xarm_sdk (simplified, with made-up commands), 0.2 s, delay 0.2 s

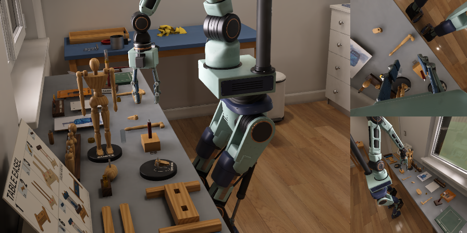R 339 46 146, -1 0 -100, -90 44 1, 62. Base. Camera 561 1679 723, -18 -91 -37, -98 21 -5
arm.set_servo_cartesian([338.7, 46.1, 145.8, 179.6, -0.1, -116.4])
arm.set_gripper_position(381)
base.move(0.0, 0.0, 0.0)

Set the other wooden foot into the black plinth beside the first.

arm.set_servo_cartesian([357.8, -56.1, 95.2, 180.2, 0.1, -120.3])
base.move(0.0, -0.1, 0.0)
